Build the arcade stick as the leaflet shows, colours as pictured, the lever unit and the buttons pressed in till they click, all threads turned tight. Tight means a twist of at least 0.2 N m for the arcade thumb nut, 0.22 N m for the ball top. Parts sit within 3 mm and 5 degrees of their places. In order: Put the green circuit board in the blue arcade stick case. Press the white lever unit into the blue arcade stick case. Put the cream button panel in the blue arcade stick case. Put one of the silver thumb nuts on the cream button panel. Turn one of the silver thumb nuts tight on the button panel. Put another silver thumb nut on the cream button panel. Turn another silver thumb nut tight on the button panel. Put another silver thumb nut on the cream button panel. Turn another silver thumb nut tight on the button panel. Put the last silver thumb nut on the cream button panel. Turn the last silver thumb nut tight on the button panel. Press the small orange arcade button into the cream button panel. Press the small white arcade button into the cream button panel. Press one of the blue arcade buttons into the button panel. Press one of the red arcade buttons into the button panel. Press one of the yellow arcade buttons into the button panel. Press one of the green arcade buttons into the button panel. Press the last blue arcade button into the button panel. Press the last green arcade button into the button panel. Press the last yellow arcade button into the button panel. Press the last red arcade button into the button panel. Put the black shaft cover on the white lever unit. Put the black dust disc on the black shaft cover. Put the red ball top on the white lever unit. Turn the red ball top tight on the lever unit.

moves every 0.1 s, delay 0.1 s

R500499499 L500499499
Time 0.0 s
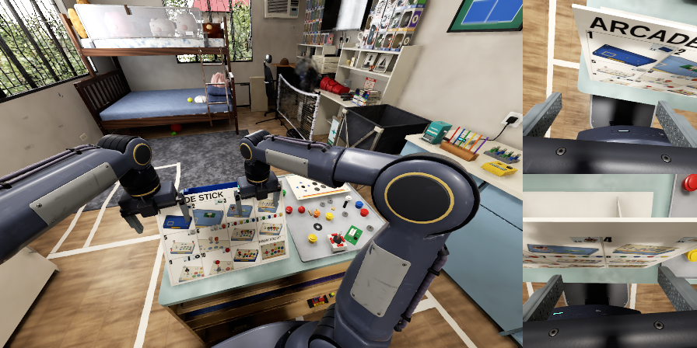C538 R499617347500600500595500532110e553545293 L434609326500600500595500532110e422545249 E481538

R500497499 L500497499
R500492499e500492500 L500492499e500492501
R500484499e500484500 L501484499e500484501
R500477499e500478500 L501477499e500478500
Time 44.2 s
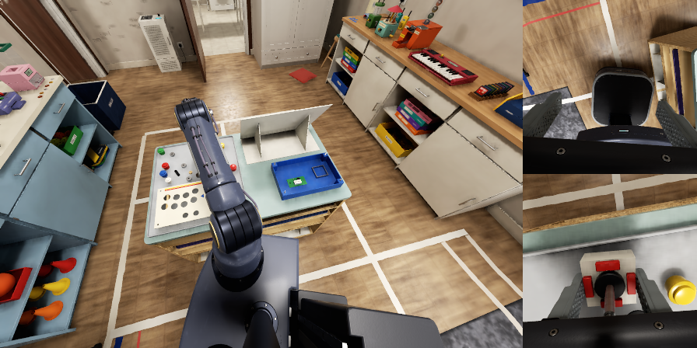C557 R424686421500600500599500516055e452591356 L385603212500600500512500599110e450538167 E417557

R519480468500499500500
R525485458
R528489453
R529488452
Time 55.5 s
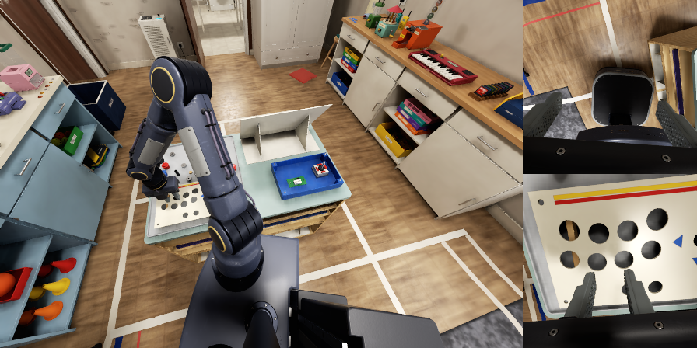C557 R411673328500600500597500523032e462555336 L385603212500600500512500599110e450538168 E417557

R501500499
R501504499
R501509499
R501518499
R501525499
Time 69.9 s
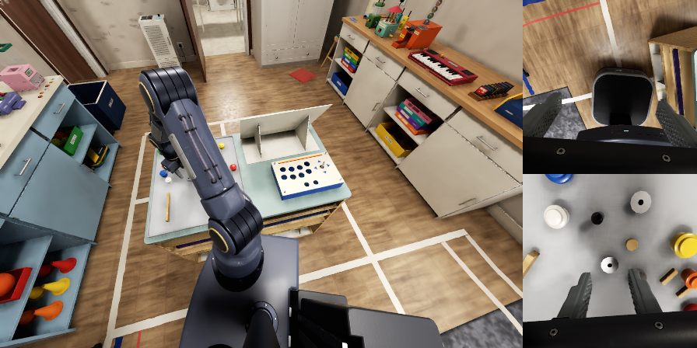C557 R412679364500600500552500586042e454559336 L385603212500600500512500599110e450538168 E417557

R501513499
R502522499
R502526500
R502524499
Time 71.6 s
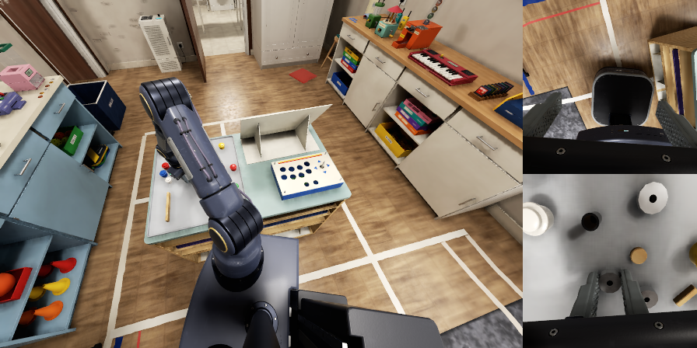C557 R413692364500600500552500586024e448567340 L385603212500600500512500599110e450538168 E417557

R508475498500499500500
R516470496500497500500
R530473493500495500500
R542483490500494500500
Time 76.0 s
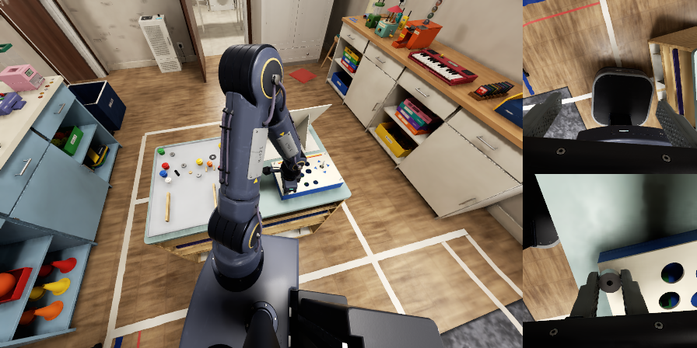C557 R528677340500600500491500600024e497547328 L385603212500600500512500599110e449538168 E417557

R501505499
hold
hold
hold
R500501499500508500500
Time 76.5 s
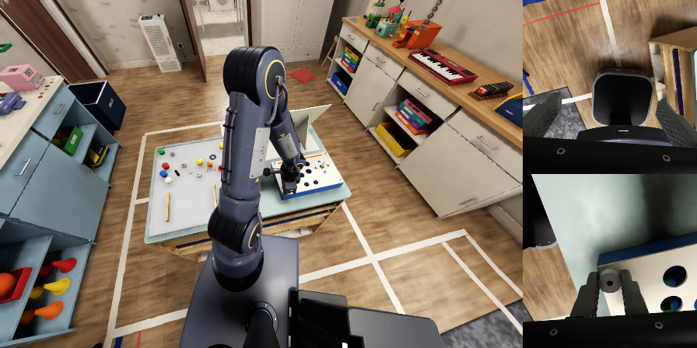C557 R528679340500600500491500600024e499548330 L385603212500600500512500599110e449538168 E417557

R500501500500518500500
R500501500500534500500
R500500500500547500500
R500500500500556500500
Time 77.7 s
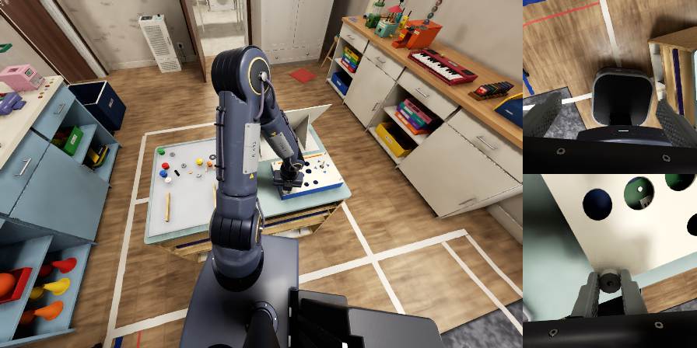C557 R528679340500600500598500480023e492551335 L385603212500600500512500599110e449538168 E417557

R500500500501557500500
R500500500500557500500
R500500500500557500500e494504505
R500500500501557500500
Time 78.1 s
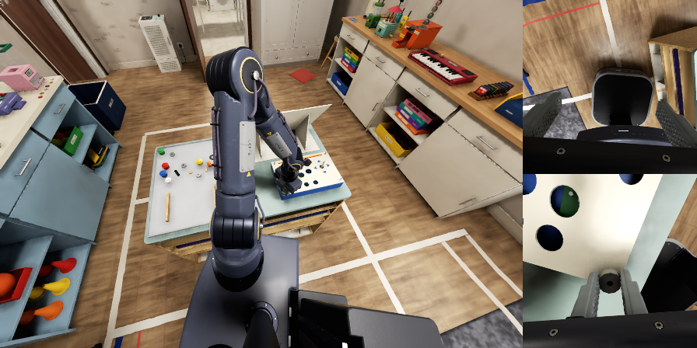C557 R528679340500600500553500415023e488552338 L385603212500600500512500599110e449538168 E417557

R500500500501557500500
R500500500500557500500
R500500500500557501500
R500500500501557500500
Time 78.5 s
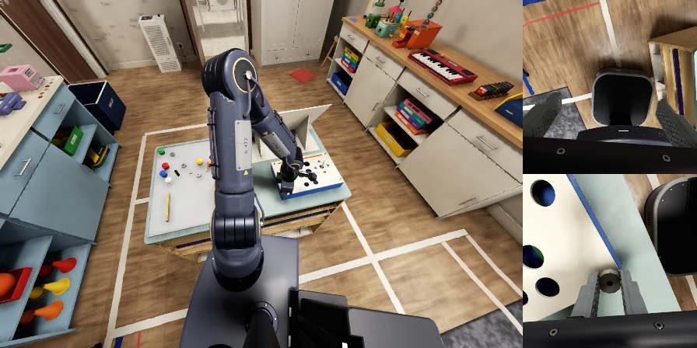C557 R528679340500600500474500403023e485554340 L385603212500600500512500599110e449538168 E417557

R500500500501556500500
R500500500501557500500
R500500500500556500500
R500500500500557500500
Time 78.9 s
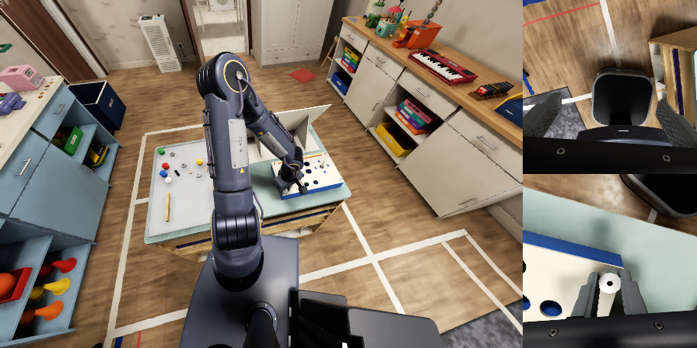C557 R528679340500600500412500453023e481558343 L385603212500600500512500599110e449538168 E417557

R500500500501557500500
R500500500501557500500
R500500500500556500500
R500500500500556500500
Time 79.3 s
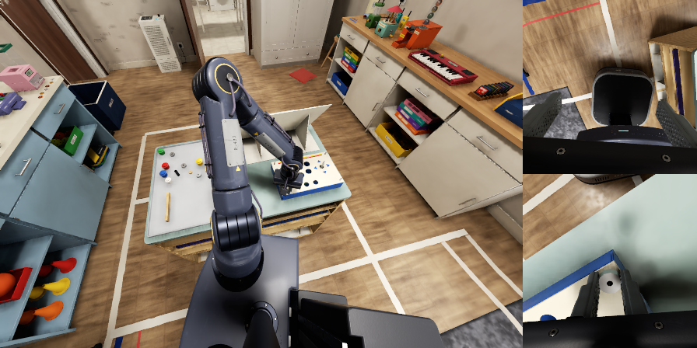C557 R528679340500600500405500532023e476562347 L385603212500600500512500599110e449538168 E417557

R500500500500553500511
R500500500500535500500
R500500500500516500500
hold
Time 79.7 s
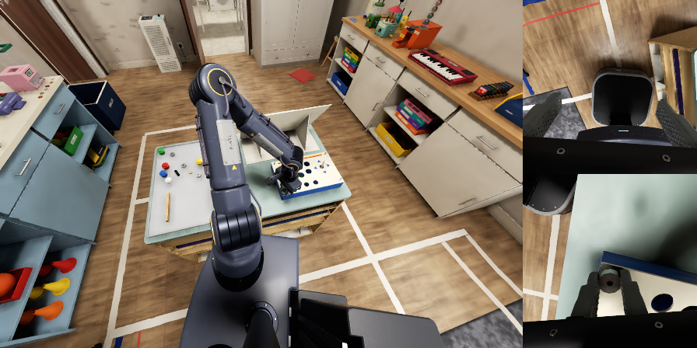C557 R528679340500600500447500585023e472566350 L385603212500600500512500599110e449538168 E417557

hold
hold
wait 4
R501499498
hold
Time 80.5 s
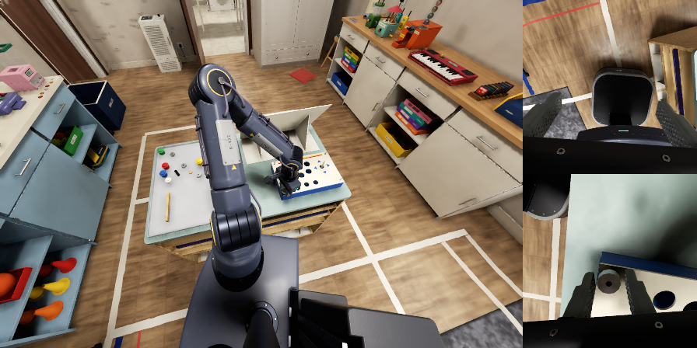C557 R528679340500600500450500587034e472566350 L385603212500600500512500599110e449538168 E417557

hold
hold
R501500500500478500500e503498499
R501500500500455500500
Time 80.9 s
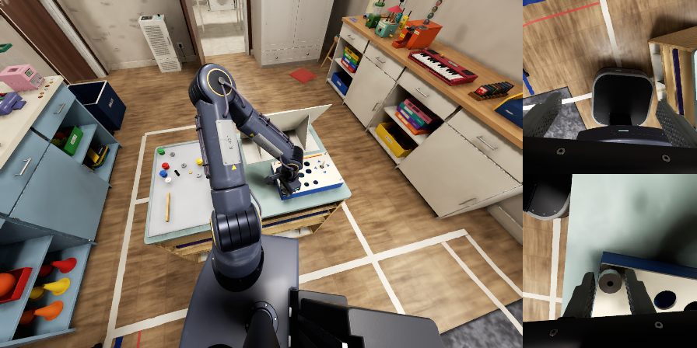C557 R528679340500600500450500587034e472566350 L385603212500600500512500599110e449538168 E417557

R501499499500444500500
R501499499500444500500
R500499499500444500500
R501499499500445500500
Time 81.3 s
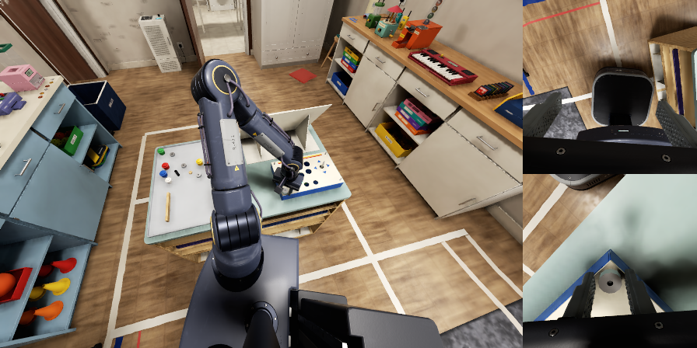C557 R528679340500600500406500533034e476562347 L385603212500600500512500599110e449538168 E417557

R500499499500444500500
R501500499500444501500
R501500499500444501500
R501499499500444500500
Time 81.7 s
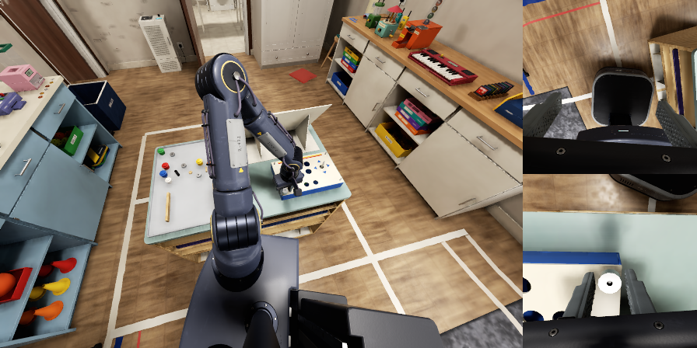C557 R528679340500600500410500457034e481558344 L385603212500600500512500599110e449538168 E417557

R500499500501444500500
R500499499500444500500
R500500499500444500500
R500500500500445500500
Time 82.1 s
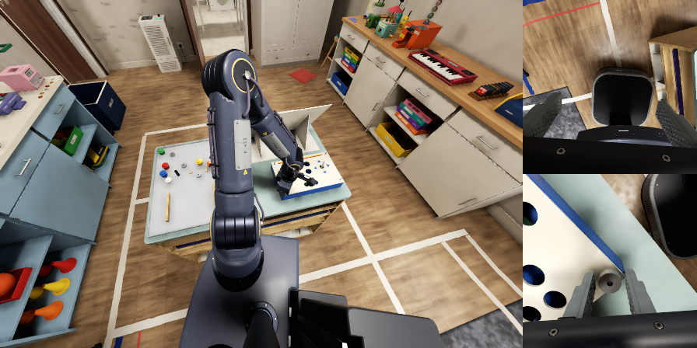C557 R528679340500600500469500405034e486554340 L385603212500600500512500599110e449538168 E417557

R501499499500445500500
R501499499500443500500
R500499499500443500500
R500500500500444500500
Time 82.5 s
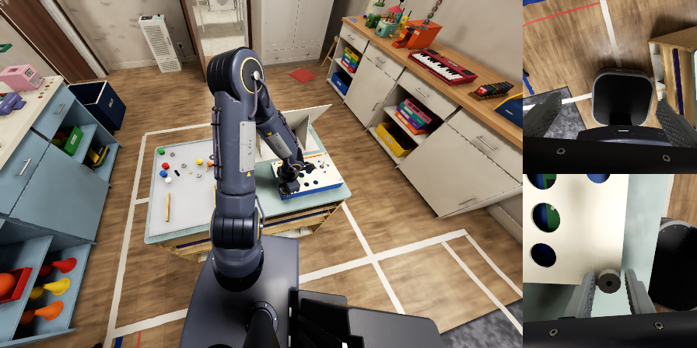C557 R528679340500600500546500411034e490552337 L385603212500600500512500599110e449538168 E417557

R500500499500445500500
R501500499500444500500
R501499499500444500500
R501499500500444500500
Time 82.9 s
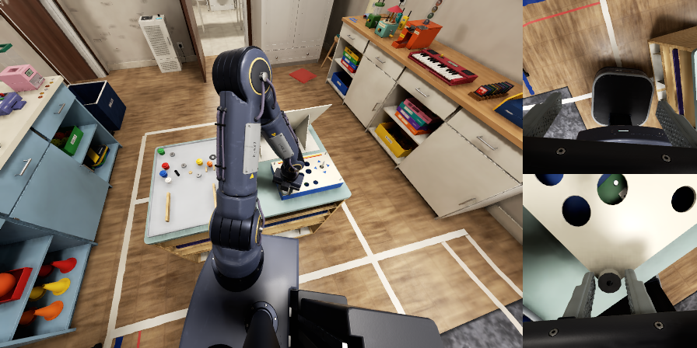C557 R528679340500600500596500472034e493551335 L385603212500600500512500599110e449538168 E417557

R500499500500444500500
R500500499500444500500
R500500499500444500500
R500499499500448500466
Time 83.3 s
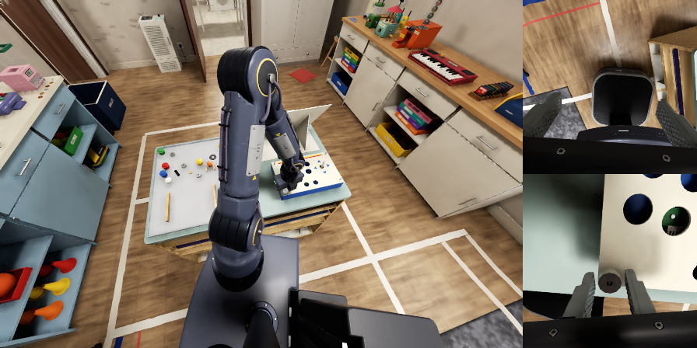C557 R528679340500600500587500550034e496549333 L385603212500600500512500599110e449538168 E417557

R501499500500465500500
R501500499500484500500
hold
hold
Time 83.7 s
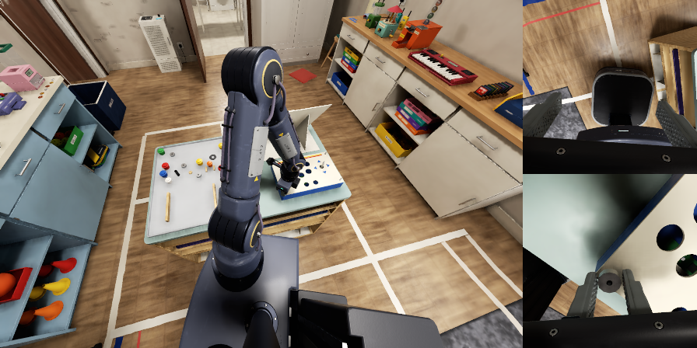C557 R528679340500600500550500586025e498549331 L385603212500600500512500599110e449538168 E417557

hold
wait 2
R500500499500508500500
R500500500500518500500
R500500500500533500500
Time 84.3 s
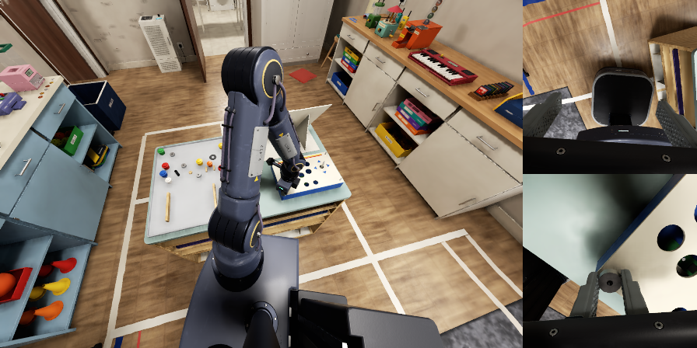C557 R528679340500600500553500585025e498549331 L385603212500600500512500599110e449538168 E417557

R500500500500546500500
R500500500500553500500
R501500500500554500500
R501500500500554500500
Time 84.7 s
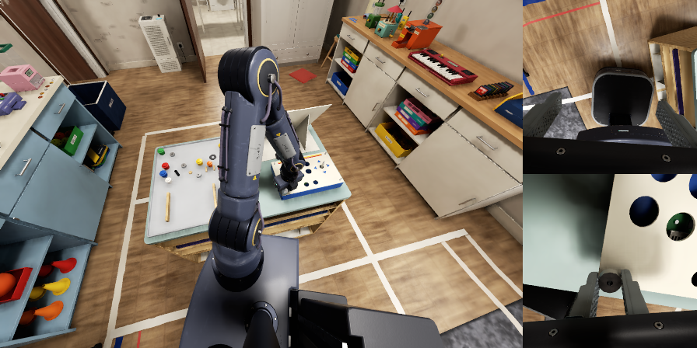C557 R528679340500600500592500540025e496549333 L385603212500600500512500599110e449538168 E417557

R501500500500554500500
R501499500500554500500
R501499500500555500500
R501499500500555500500
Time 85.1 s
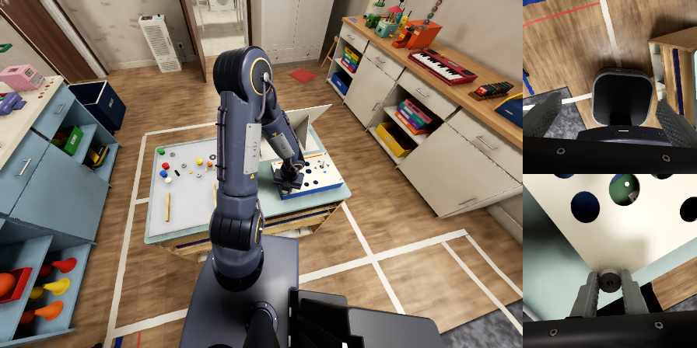C557 R528679340500600500594500465025e493551335 L385603212500600500512500599110e449538168 E417557

R501499500500554500500
R501499500500555500500
R501499500500554500500
R501499500500554500500e488507508
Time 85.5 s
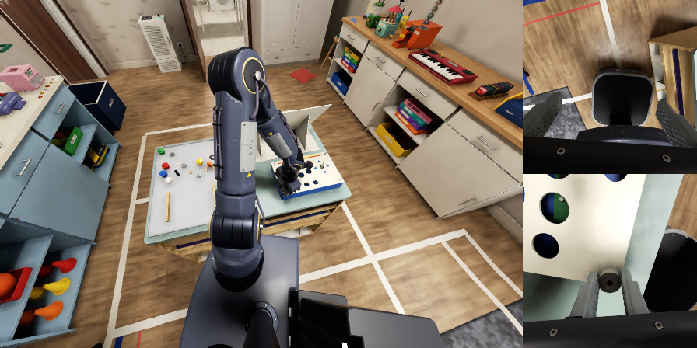C557 R528679340500600500541500409025e490552337 L385603212500600500512500599110e449538168 E417557

R501499499500555500500
R501499499500554500500
R501499499500554500500
R501499499500555500500
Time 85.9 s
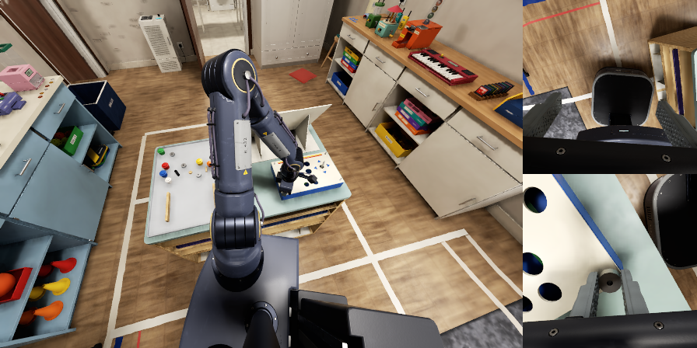C557 R528679340500600500466500406025e485555340 L385603212500600500512500599110e449538168 E417557

R501499499500555500500
R501499499500554500500
R501499499500555500500
R501499499500555500500
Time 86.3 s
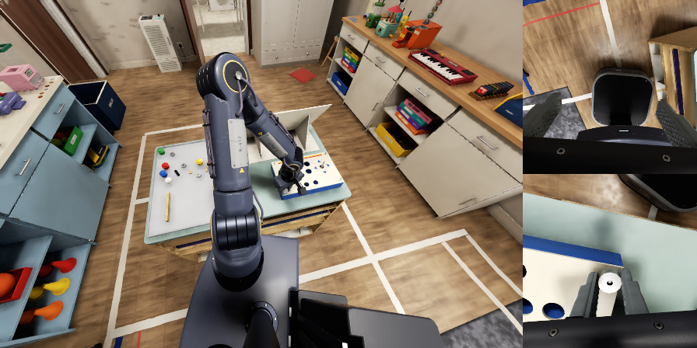C557 R528679340500600500410500457024e481558344 L385603212500600500512500599110e449538168 E417557

R501499499500554500500
R501499499500555500500
R501499499500555500500
R500499499500554501500
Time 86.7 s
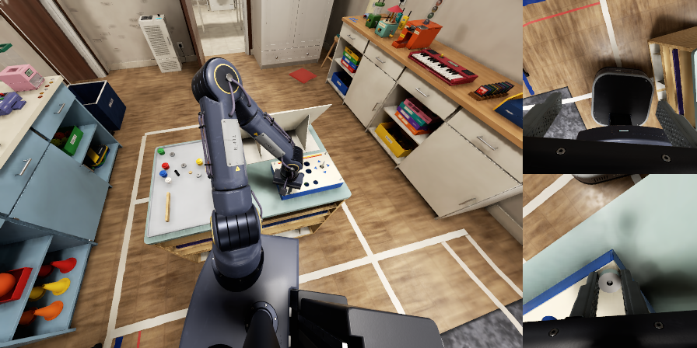C557 R528679340500600500406500535024e476562347 L385603212500600500512500599110e449538168 E417557

R500499499500551501510
R500499499500534500500
R500499499500515500500
hold
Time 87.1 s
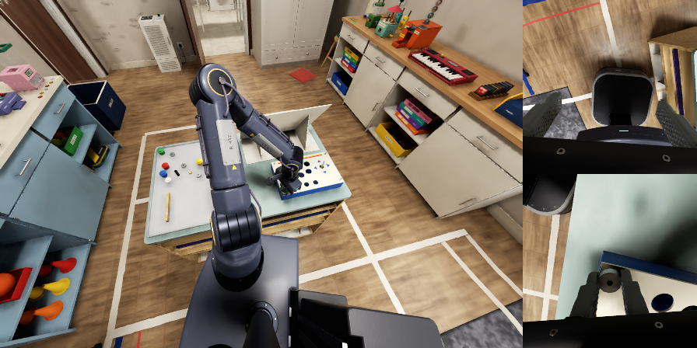C557 R528679340500600500447500585024e472566350 L385603212500600500512500599110e449538168 E417557

hold
hold
hold
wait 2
R501499499500478500500
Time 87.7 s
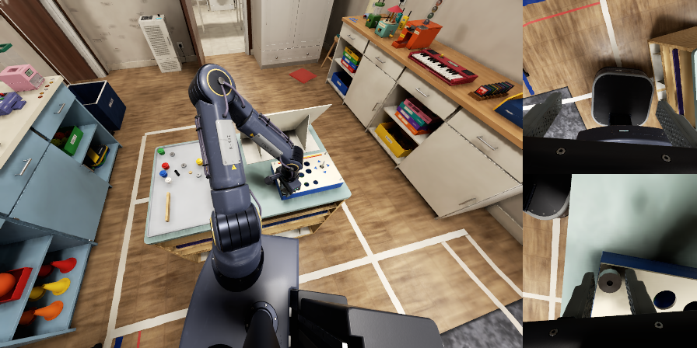C557 R528679340500600500450500587034e472566350 L385603212500600500512500599110e449538168 E417557

R501499499500456500500e507492495
R501499499500444500500
R501500499500443500500
R501500500500443500500
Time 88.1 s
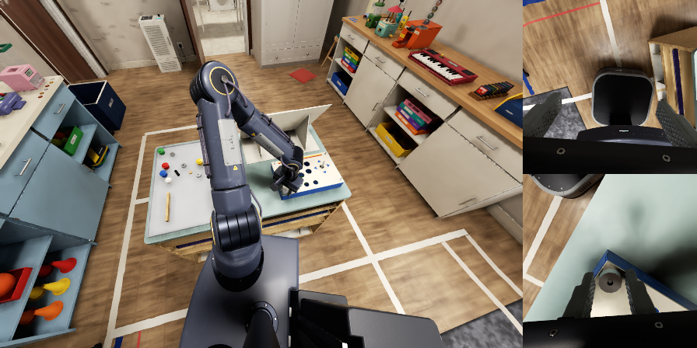C557 R528679340500600500415500553035e474564348 L385603212500600500512500599110e449538168 E417557

R501499500500444500500
R500499499500444500500
R500499499500444500500
R500499499500444500500
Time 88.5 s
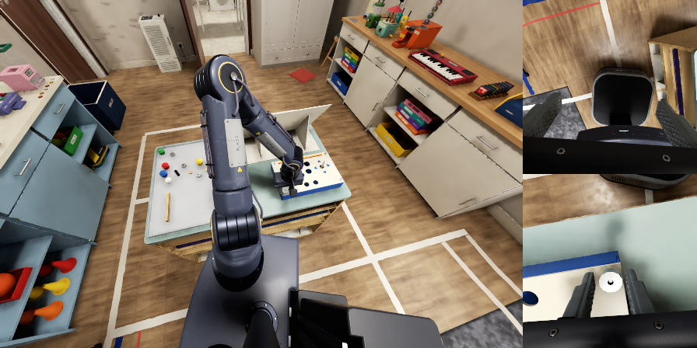C557 R528679340500600500403500475035e479559344 L385603212500600500512500599110e449538168 E417557

R501499499500444500500
R501500499500444500500
R501500499500444500500
R500499499500443501500
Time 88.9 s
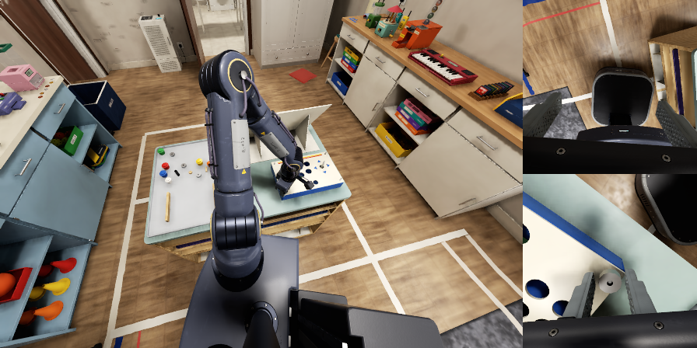C557 R528679340501600500450500413035e484555341 L385603212500600500512500599110e449538168 E417557

R500499499500444500500
R501499500500444500500
R500500499500444500500
R500500500500445500500
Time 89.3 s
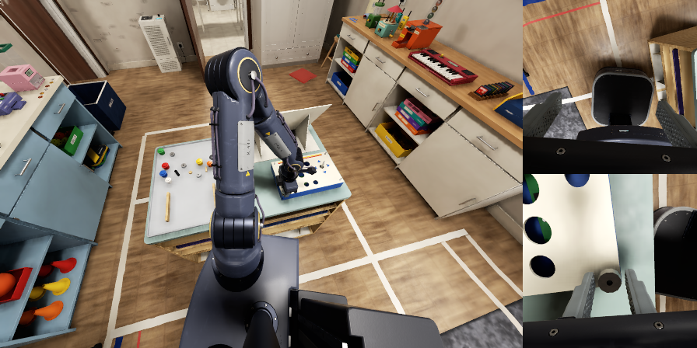C557 R528679340500600500529500404035e489553338 L385603212500600500512500599110e449538168 E417557

R500500499500444500500
R501499499500443500500
R501499499500444500500
R501499500500445500500
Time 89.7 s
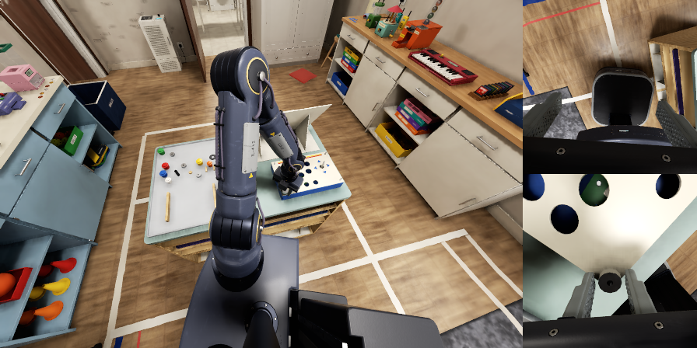C557 R528679340500600500589500455035e492551335 L385603212500600500512500599110e449538168 E417557

R500500500500445500500
R500500499500445500500
R500500499500445500500
R501499499500443500500
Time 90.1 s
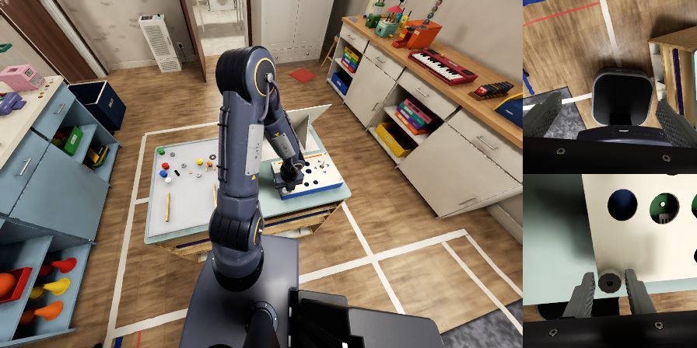C557 R528679340500600500595500531035e495550333 L385603212500600500512500599110e449538168 E417557

R501499499500448500465
R500499499500466500500
R500500500500484500500
hold
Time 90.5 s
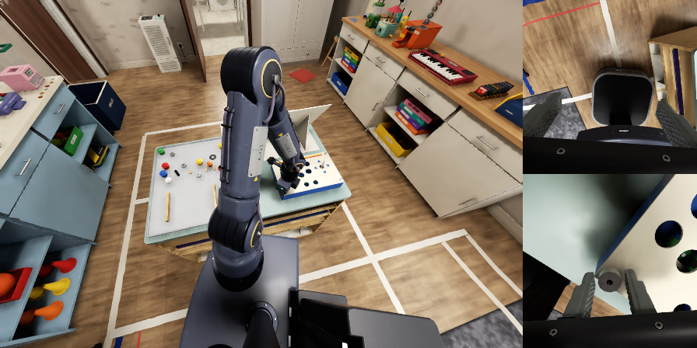C557 R528679340500600500553500585034e498549331 L385603212500600500512500599110e449538168 E417557

hold
hold
hold
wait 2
R501499499501508500500
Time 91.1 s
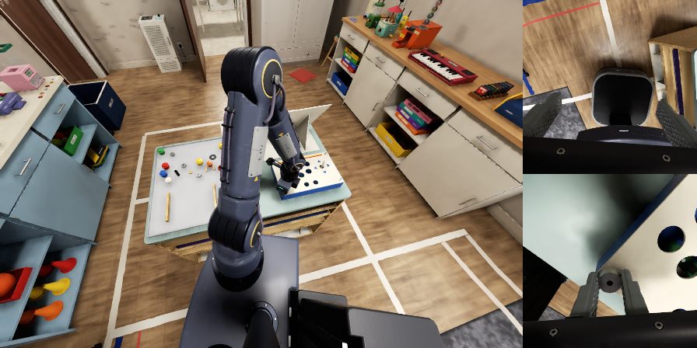C557 R528679340500600500550501587024e498549331 L385603212500600500512500599110e449538168 E417557

R501499499501518500500
R501499499500534500500
R501499499500546500500
R501499499500553500500
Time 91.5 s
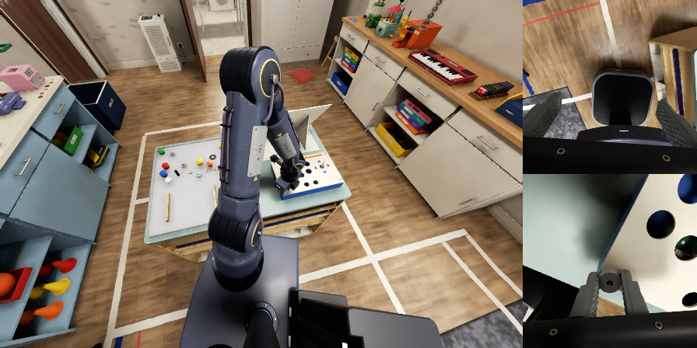C557 R528679340500600500576500564024e497549332 L385603212500600500512500599110e449538168 E417557

R500499499500554500500
R500499499500554500500
R500499499500554500500
R501499499500555500500
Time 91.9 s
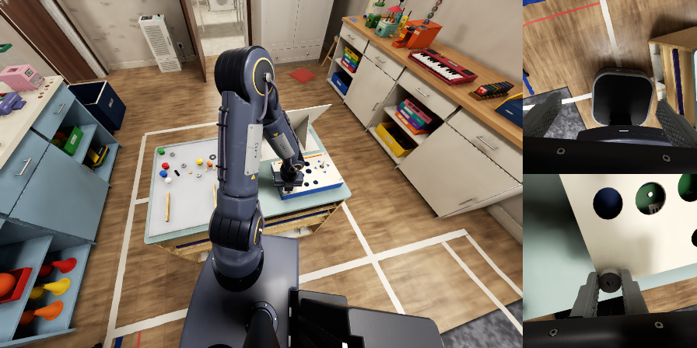C557 R528679340500600500600500493024e494550334 L385603212500600500512500599110e449538168 E417557

R501499499500555500500
R501499499500554500500
R501499499500554501500
R500499499500554501500
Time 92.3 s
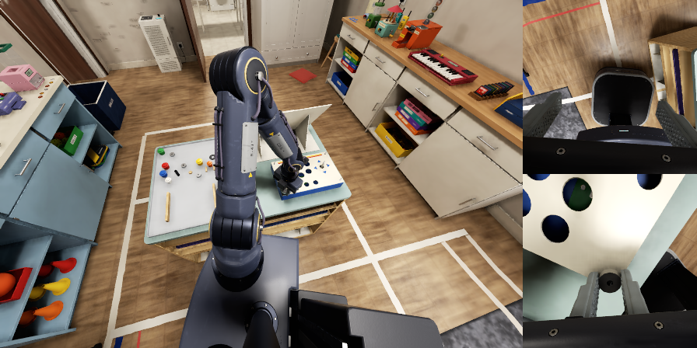C557 R528679340500600500566500425024e491551336 L385603212500600500512500599110e449538168 E417557

R500499499500555500500
R500499499500555500500e488506508
R500499499500555500500
R501499499500554500500
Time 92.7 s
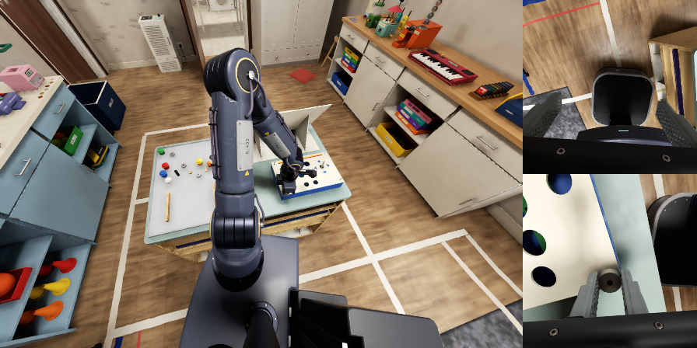C557 R528679340500600500493500400024e487554339 L385603212500600500512500599110e449538168 E417557

R501499499500554500500
R501499499500554500500
R501499499500553500500
R500499499500555500500
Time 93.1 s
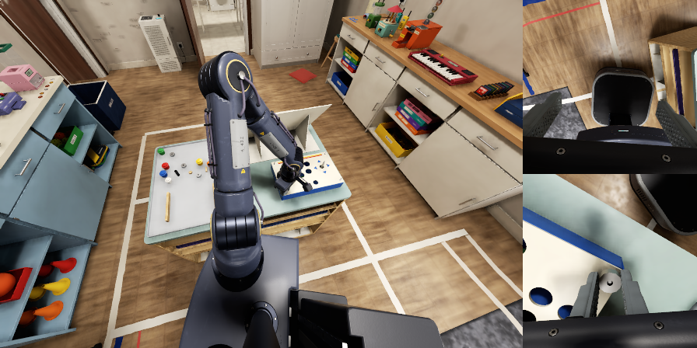C557 R528679340500600500426500433024e483557342 L385603212500600500512500599110e449538168 E417557

R500499499500555500500
R500499500500555500500
R500499500500554500500
R501499500500555500500
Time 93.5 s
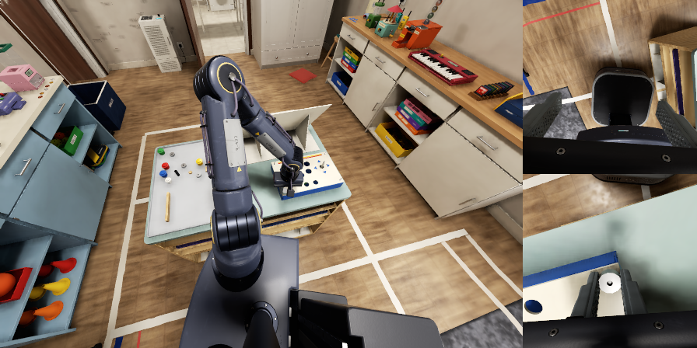C557 R528679340500600500400500505023e478560345 L385603212500600500512500599110e449538168 E417557

R501499500500555500500
R501499499500553500500
R501499499500551500511
R501499499500533500500
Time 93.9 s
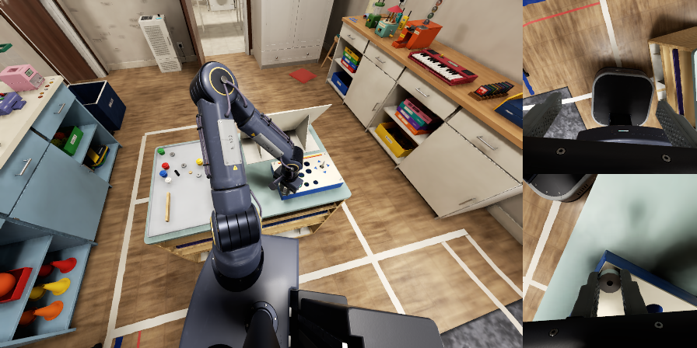C557 R528679340500600500433500574023e474565349 L385603212500600500512500599110e449538168 E417557

R501499499500514500500
R501499499500504500500
hold
hold
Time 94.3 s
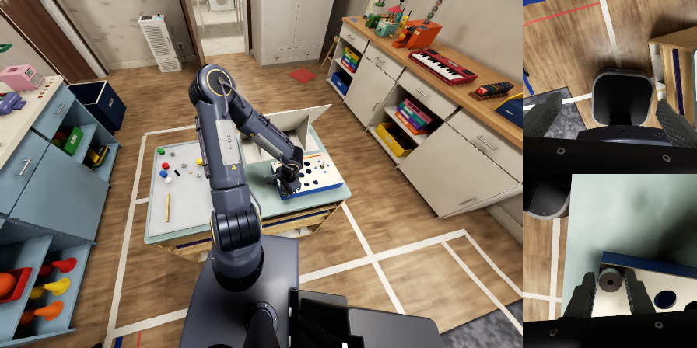C557 R528679340500600500451500587034e472567350 L385603212500600500512500599110e449538168 E417557

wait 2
R500500500500478500500
R500500500500455500500e507492495
R501499499500445500500
R501499498500445500500
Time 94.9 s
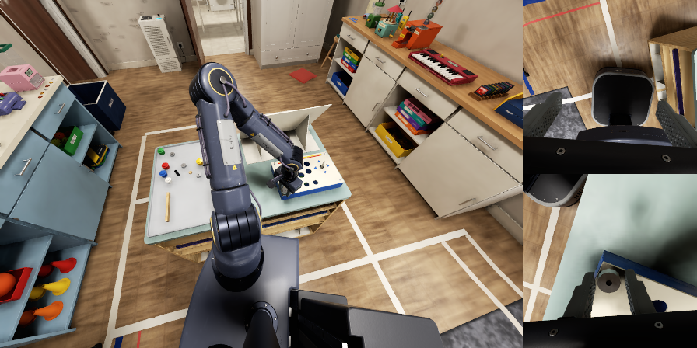C557 R528679340500600500426500568034e473565349 L385603212500600500512500599110e449538168 E417557

R501499499500444500500
R500499499500443500500
R500499500500443500500
R501499499500444500500
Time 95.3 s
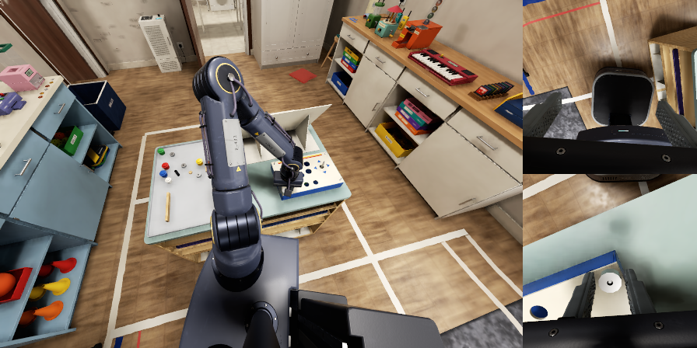C557 R528679340500600500400500495034e478560345 L385603212500600500512500599110e449538168 E417557

R501499499500445500500
R500500499500444500500
R500500499500444500500
R501499499500444500500
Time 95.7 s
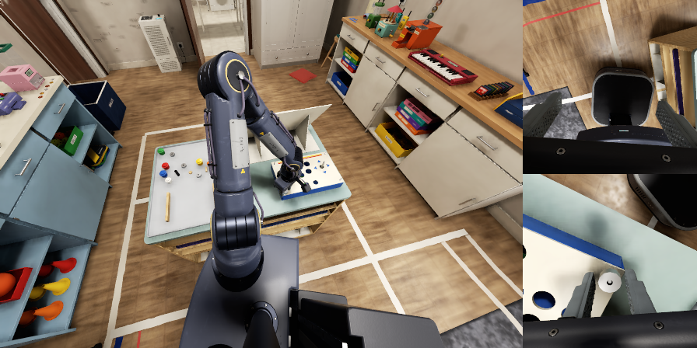C557 R528679340500600500435500424034e483556342 L385603212500600500512500599110e449538168 E417557

R501499500500443501500
R501499500500443500500
R500500499500445500500
R500500499500445500500
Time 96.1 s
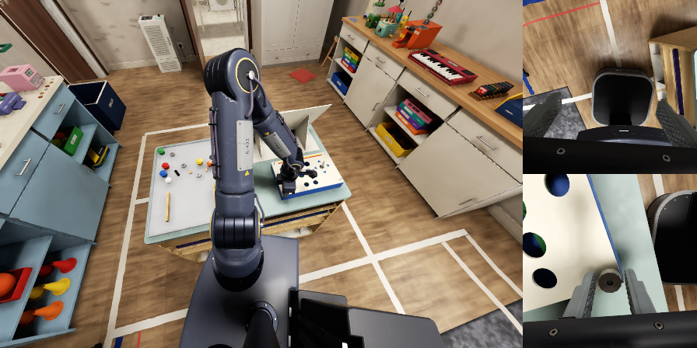C557 R528679340500600500510500401034e488553339 L385603212500600500512500599110e449538168 E417557

R500499499500445500500
R501499499500446500500
R500500499500444500500
R500500500500444500500
